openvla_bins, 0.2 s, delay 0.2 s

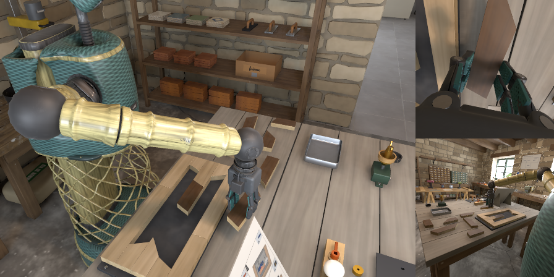R 105 202 943, 2 81 58, 83 31 -46, 49. Camera 800, -1 -81 -58

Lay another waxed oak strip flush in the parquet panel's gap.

109 128 126 128 186 171 84
